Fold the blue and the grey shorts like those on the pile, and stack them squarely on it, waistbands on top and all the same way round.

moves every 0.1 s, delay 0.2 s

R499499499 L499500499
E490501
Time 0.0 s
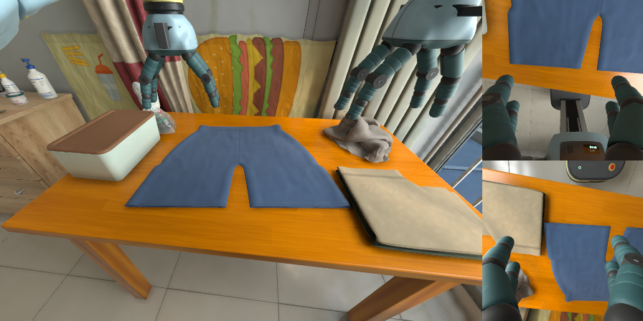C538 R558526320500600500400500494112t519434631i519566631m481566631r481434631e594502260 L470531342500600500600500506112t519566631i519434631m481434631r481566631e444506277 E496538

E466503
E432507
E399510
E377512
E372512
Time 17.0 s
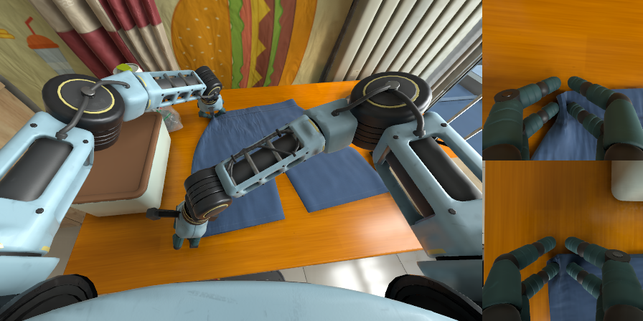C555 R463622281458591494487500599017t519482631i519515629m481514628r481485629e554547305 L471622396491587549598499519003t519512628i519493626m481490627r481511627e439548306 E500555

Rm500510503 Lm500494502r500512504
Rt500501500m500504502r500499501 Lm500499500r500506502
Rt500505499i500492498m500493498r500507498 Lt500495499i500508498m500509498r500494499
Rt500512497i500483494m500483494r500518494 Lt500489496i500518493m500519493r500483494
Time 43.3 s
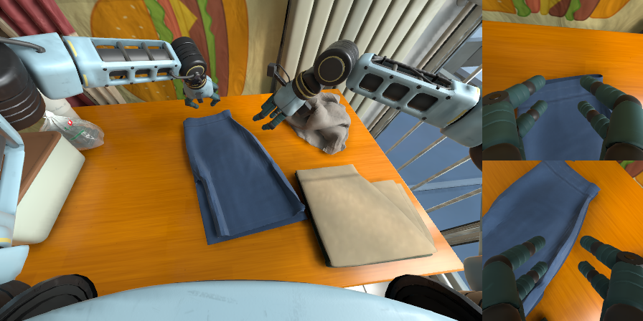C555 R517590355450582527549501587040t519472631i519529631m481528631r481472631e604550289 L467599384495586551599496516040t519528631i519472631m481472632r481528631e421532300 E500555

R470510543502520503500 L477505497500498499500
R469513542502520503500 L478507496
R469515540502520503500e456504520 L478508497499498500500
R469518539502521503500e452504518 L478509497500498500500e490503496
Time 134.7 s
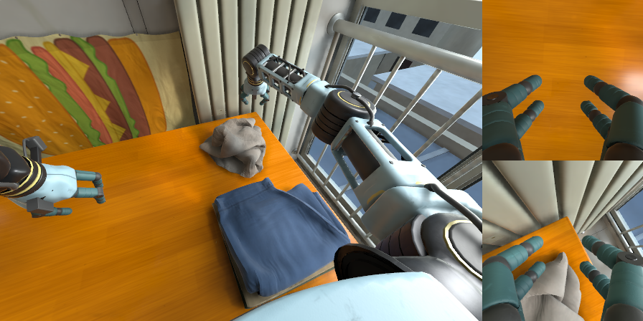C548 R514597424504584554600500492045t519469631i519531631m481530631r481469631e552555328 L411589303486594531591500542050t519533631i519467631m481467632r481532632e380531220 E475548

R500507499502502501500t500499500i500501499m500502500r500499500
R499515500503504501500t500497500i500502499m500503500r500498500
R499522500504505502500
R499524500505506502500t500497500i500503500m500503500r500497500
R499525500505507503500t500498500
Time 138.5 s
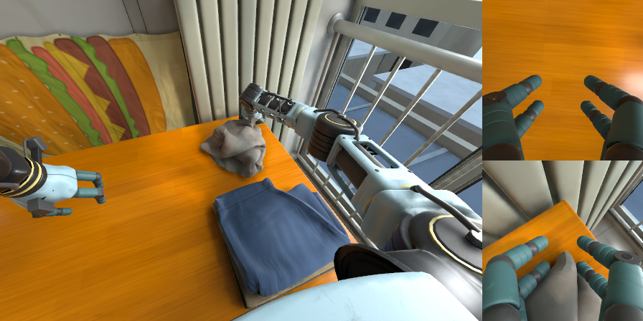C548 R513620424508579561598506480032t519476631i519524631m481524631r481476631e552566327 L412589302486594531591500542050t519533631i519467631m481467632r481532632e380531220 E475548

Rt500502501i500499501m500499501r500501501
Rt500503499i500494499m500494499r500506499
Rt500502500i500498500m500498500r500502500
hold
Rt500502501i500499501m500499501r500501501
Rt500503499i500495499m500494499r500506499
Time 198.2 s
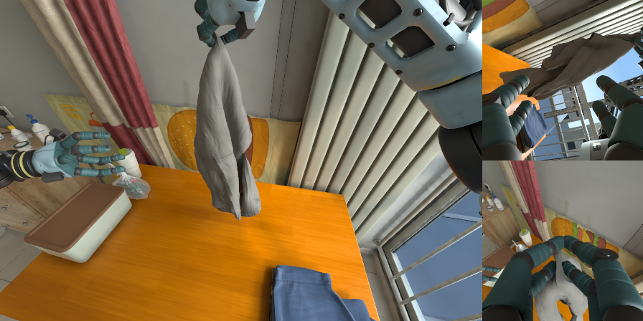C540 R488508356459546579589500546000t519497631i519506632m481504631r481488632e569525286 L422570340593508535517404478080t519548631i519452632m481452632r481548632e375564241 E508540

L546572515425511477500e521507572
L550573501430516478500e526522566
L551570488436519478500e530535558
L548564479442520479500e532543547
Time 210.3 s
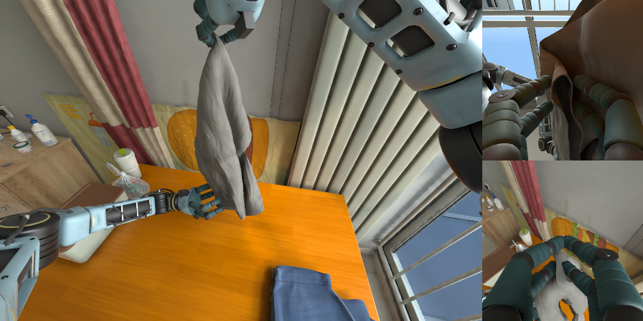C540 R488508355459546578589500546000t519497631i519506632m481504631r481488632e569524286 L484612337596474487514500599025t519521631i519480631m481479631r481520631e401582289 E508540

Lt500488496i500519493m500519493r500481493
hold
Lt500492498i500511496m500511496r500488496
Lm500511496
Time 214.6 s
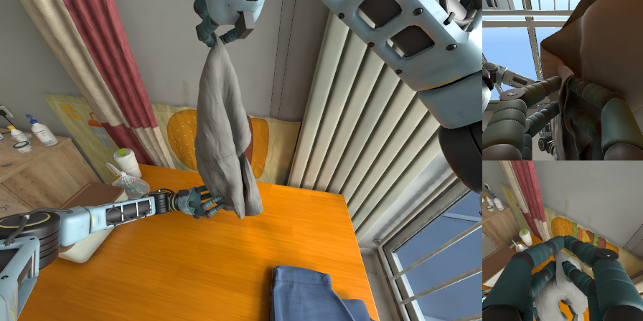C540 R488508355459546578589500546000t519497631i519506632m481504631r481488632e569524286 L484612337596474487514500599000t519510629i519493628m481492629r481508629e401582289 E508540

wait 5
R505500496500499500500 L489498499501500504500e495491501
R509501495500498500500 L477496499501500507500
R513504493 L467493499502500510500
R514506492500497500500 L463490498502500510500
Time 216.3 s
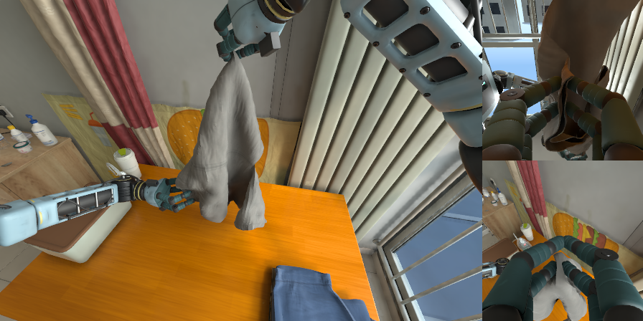C540 R496514352455547576586500551000t519497631i519506632m481504631r481488632e580531286 L461605337599497486514500599000t519510629i519493628m481492629r481508629e387569280 E508540

R516519491499496500500 L466478496502501512500
R517520492499496500500 L466477496502500514500
R517522492499496500500 L467476496502500515500
R517523492500496500500 L468476496502500514500
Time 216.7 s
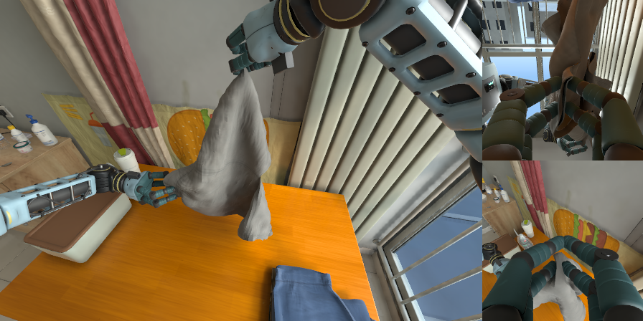C540 R501519350452546575584500554000t519497631i519506632m481504631r481488632e587536285 L450600336599509486515500599000t519510629i519493628m481492629r481508629e383564275 E508540

R517524492500496499500 L469475496502500514500
R517525492500495500500e522516490 L470473496502500513500
R517527492499495500500e522517489 L471472496502500513500
R517528492499496500500 L471471495502501513500
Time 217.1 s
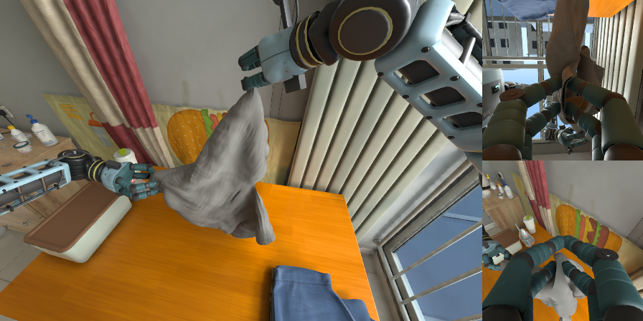C540 R505526348449546572582500558000t519497631i519506632m481504631r481488632e594542283 L439593336596525486514500599000t519510629i519493628m481492629r481508629e380559269 E508540

R516530491499496500500 L472471495502501513500
R515531491500496500500 L473470495502500513500
R515533491500495499500 L475468495502500514500
R514535491500495499500r500536476 L478467495502500515500
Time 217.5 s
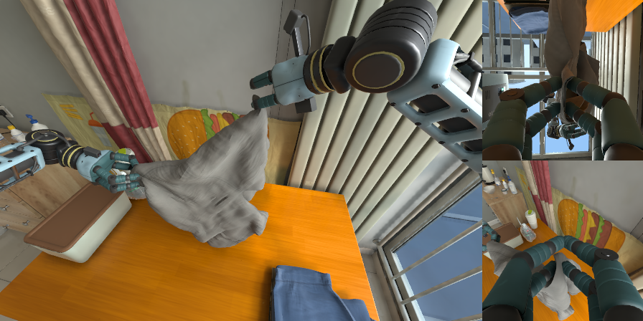C540 R510535346446547570579500561000t519497631i519506632m481504631r481488632e601548280 L430585335591538487515500599000t519510629i519493628m481492629r481508629e378556265 E508540

R512536491500495500500 L482466494502500515500
R510537490499495500500 L487467493502500515500
R507538490499495500500 L492467493502500515500
R504538490500495500500 L497468493502500515500
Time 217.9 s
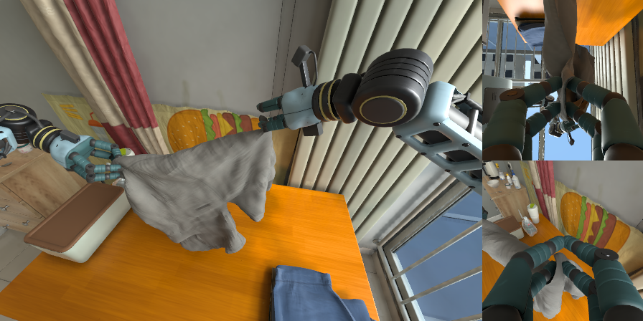C540 R514546343442547567576500565000t519497631i519506632m481504631r481488632e607555275 L422576334584552488514500599000t519510629i519493628m481492629r481508629e377554264 E508540

R500539490500495500500 L501469493502500515500
R499539490500495500500e507515489 L503470492502501514500
R497538490500495499500 L506471492502501514500
R496538490500495499500 L507472492502500513500
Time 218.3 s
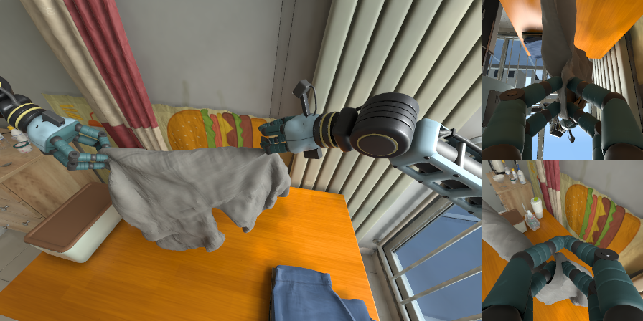C540 R515558341439547564572500569000t519497631i519506632m481504631r481488632e611562271 L419566332575565489514500599000t519510629i519493628m481492629r481508629e378552264 E508540

R494537490500495500500 L509473492502500513500
R492538490499496500500 L511473491502500513500
R491537490500496500500 L513474491502500513500e506486510
R490537490500496500500 L515475491502500512500
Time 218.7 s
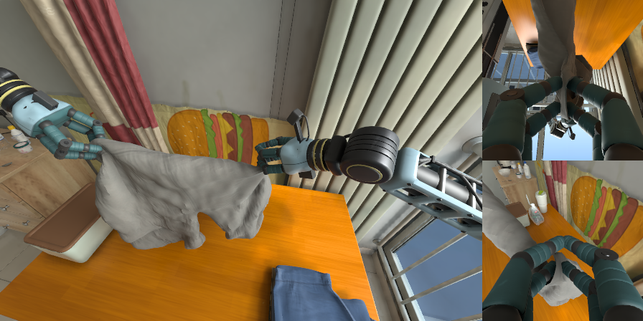C540 R514570338436547561569500573000t519497631i519506632m481504631r481488632e612566268 L421558330564576490515500599000t519510629i519493628m481492629r481508629e379550267 E508540

R489537490500496500500 L516476491502500512500
R488536490500496500500 L518476491502500511500
R486536490500496500500 L519477491502500511500
R486535491500496500500e493515501 L522477491502500511500
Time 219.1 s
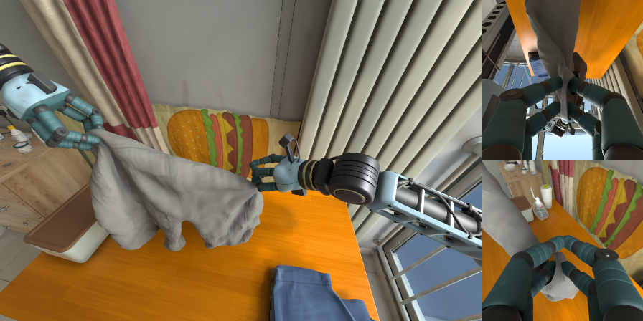C540 R510582336433547558566500575000t519497631i519506632m481504631r481488632e612572266 L425551328553584492514500599000t519510629i519493628m481492629r481508629e380546270 E508540

R485536491500496500500e493515501 L523478491501500511500e511481513
R485533491500496500500 L524480491501500510500e511478510
R489524492 L518485493501500507500
R494514494
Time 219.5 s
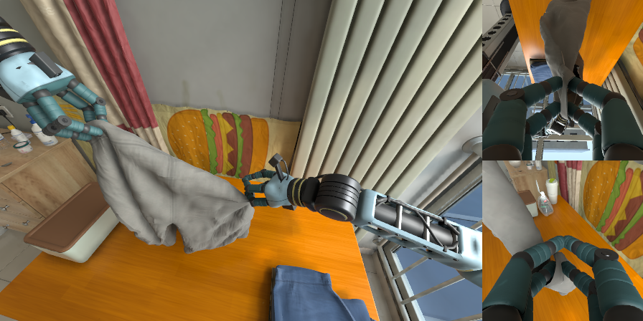C540 R505593333431547555563500578000t519497631i519506632m481504631r481488632e610577266 L430544326542590494514500599000t518510629i519493628m481492629r481508629e383541274 E508540

hold
hold
hold
hold
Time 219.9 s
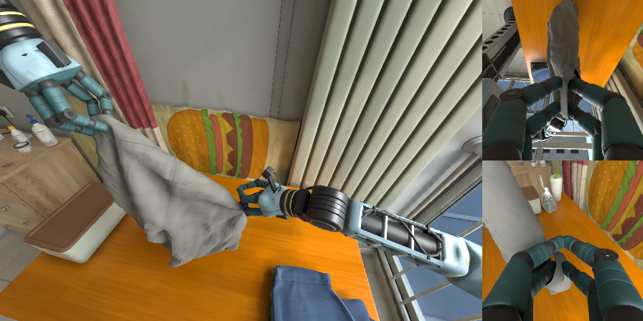C540 R502600332430547554561500579000t519497631i519506632m481504631r481488632e608580266 L434541324536593495514500599000t518510629i519493628m481492629r481508629e385537275 E508540

R501499499
hold
R502499499
hold
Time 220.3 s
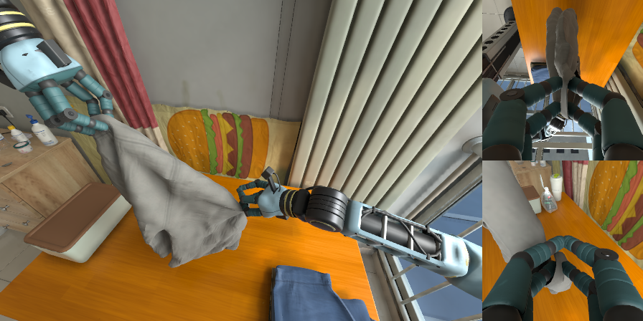C540 R502600332430547554561500579000t519497631i519506632m481504631r481488632e608580266 L434541324537593495514500599000t518510629i519493628m481492629r481508629e385537275 E508540

R502499499
hold
hold
hold
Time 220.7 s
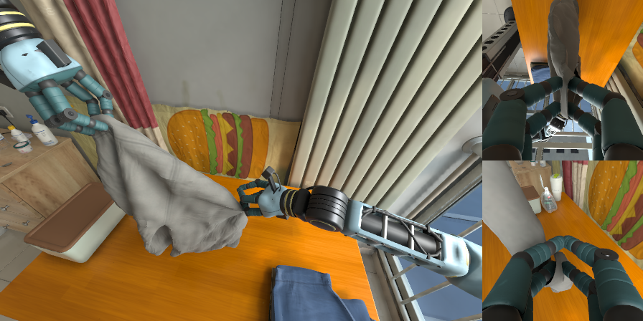C540 R503600332430547554561500579000t519497631i519506632m481504631r481488632e609580266 L434541324537593495514500599000t518510629i519493628m481492629r481508629e385537275 E508540

hold
hold
hold
hold
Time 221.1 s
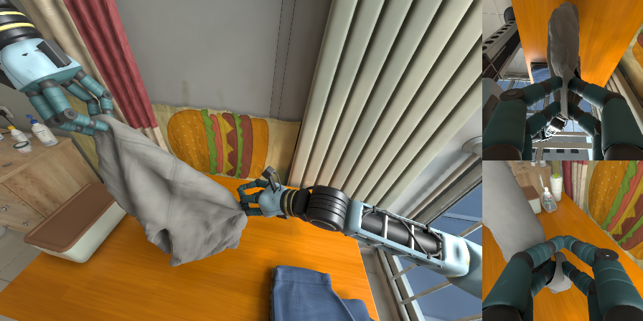C540 R503600332430547554561500579000t519497631i519506632m481504631r481488632e609580266 L434541324537593495514500599000t518510629i519493628m481492629r481508629e385537275 E508540

hold
hold
hold
hold
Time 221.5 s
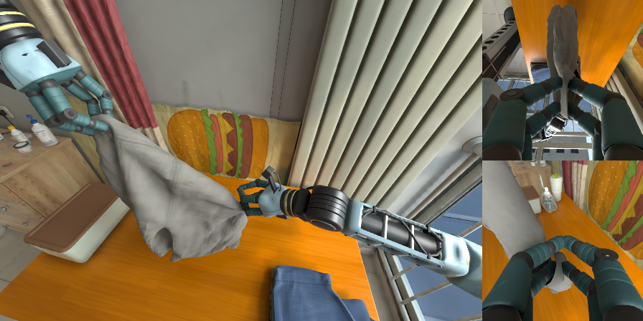C540 R503600332430547554561500579000t519497631i519506632m481504631r481488632e609580266 L434541324537593495514500599000t518510629i519493628m481492629r481508629e385537275 E508540

hold
hold
hold
hold
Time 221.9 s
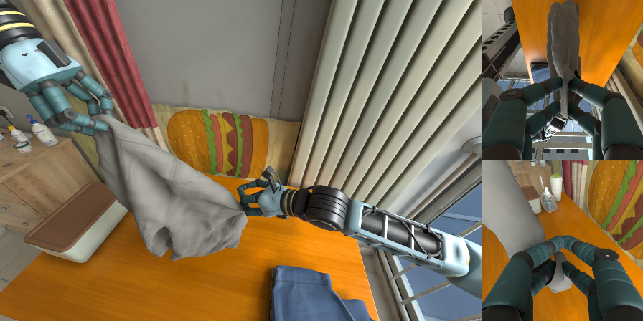C540 R503600332430547554561500579000t519497631i519506632m481504631r481488632e609580266 L434541324537593495514500599000t518510629i519493628m481492629r481508629e385537275 E508540

hold
hold
hold
hold
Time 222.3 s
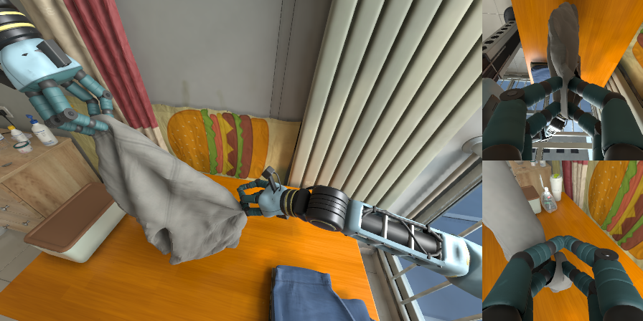C540 R503600332430547554561500579000t519497631i519506632m481504631r481488632e609580266 L434541324537593495514500599000t518510629i519493628m481492629r481508629e385537275 E508540

hold
hold
hold
hold
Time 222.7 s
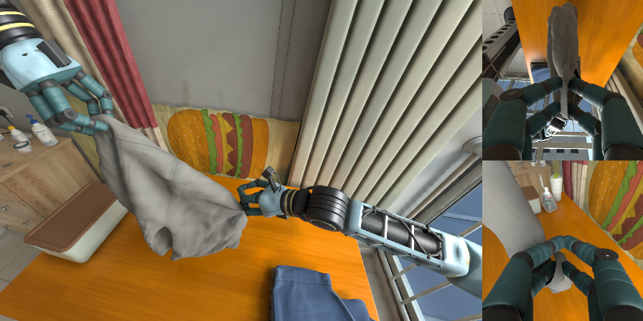C540 R503600332430547554561500579000t519497631i519506632m481504631r481488632e609580266 L434541324537593495514500599000t518510629i519493628m481492629r481508629e385537275 E508540

hold
hold
hold
hold
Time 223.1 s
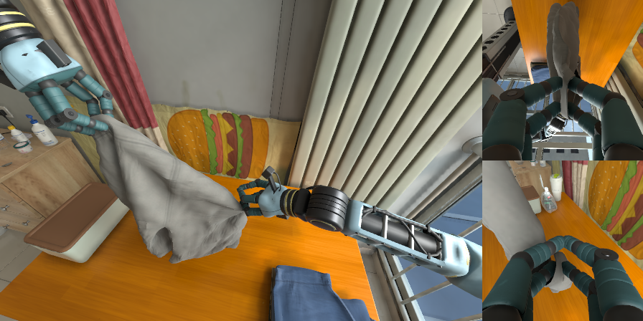C540 R503600332430547554561500579000t519497631i519506632m481504631r481488632e609580266 L434541324537593495514500599000t518510629i519493628m481492629r481508629e385537275 E508540

hold
hold
hold
hold
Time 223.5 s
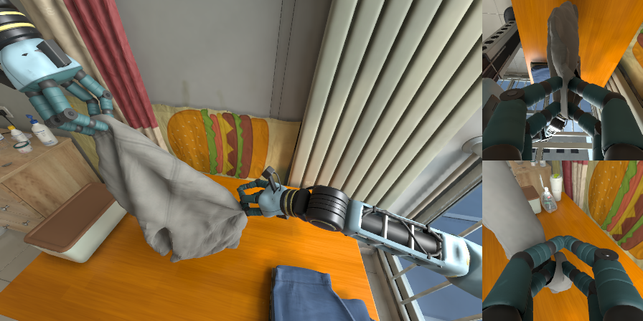C540 R503600332430547554561500579000t519497631i519506632m481504631r481488632e609580266 L434541324537593495514500599000t518510629i519493628m481492629r481508629e385537275 E508540

hold
hold
hold
hold
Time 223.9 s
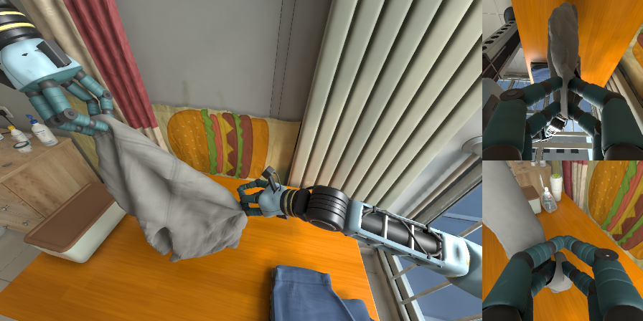C540 R503600332430547554561500579000t519497631i519506632m481504631r481488632e609580266 L434541324537593495514500599000t518510629i519493628m481492629r481508629e385537275 E508540

hold
hold
hold
hold
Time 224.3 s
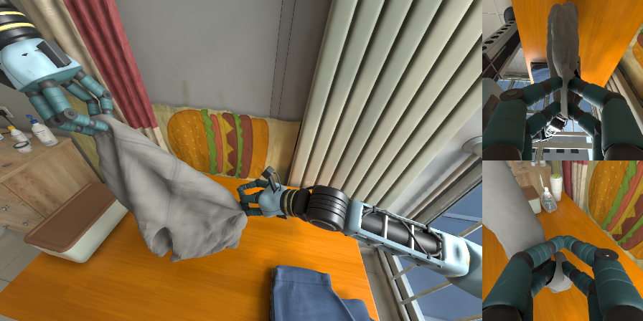C540 R503600332430547554561500579000t519497631i519506632m481504631r481488632e609580266 L434541324537593495514500599000t518510629i519493628m481492629r481508629e385537275 E508540

hold
hold
hold
hold
hold
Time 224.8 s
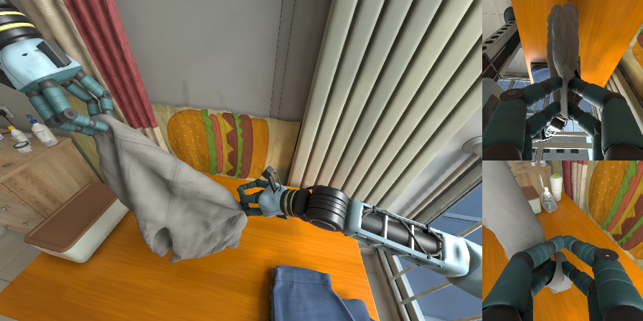C540 R503600332430547554561500579000t519497631i519506632m481504631r481488632e609580266 L434541324537593495514500599000t518510629i519493628m481492629r481508629e385537275 E508540

hold
hold
R500500498
R499501498t500520488i500470479m500472481r500532481
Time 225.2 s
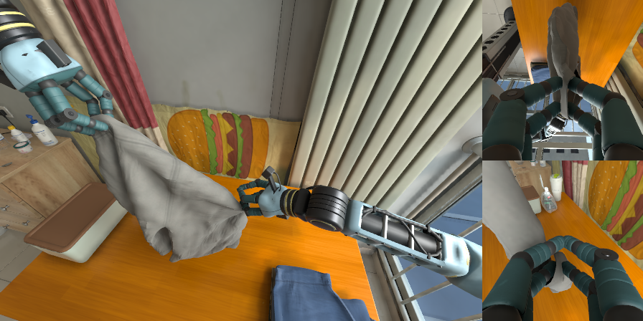C540 R503600332430547554561500579000t519497631i519506632m481504631r481488632e609580266 L434541324537593495514500599000t518510629i519493628m481492629r481508629e385537275 E508540

R498501498t500505495i500487491m500489492r500517491
R498501499t500496499i500500498m500502499r500506498
R498501499t500486500i500512499m500515500r500494499
R499501499t500493500i500506500m500509500r500499499
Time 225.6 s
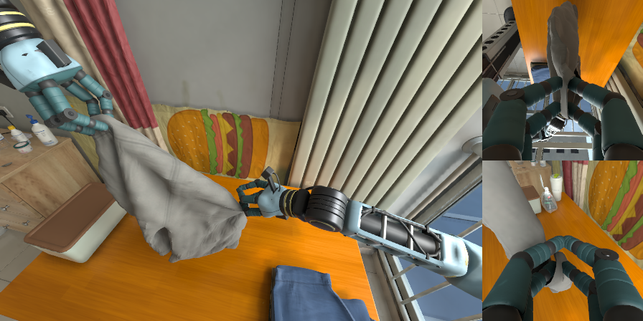C540 R502600332430547554561500579000t519496631i519506632m481504631r481488632e608581266 L434541324537593495514500599000t518510629i519493628m481492629r481508629e385537275 E508540

R500502499t500487500i500514500m500518499r500488499
Rt500495500i500506500m500506500r500495500
R501501498501499501500t500489500i500511500m500509500r500490500
R503501498501497502500t500494500i500507500r500494500
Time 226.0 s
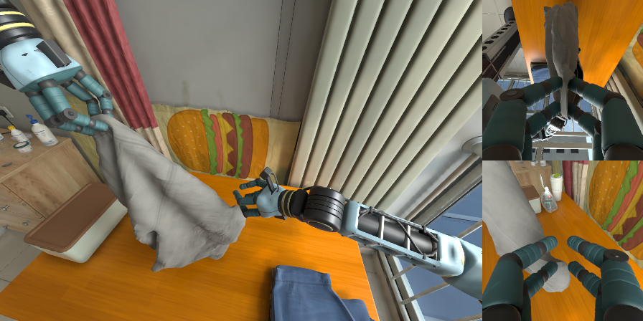C540 R501600332430547554561500580013t519485631i519515631m481517631r481484631e608581267 L434541324537593495514500599000t518510629i519493628m481492629r481508629e385537275 E508540

R505502497502496503500t500491500i500509500m500508500r500491500
R509502497502495503500m500505500r500494500
R512502496502494503500t500493500i500508500m500507500r500493500
R516501496502494504500t500495500m500506500r500494500
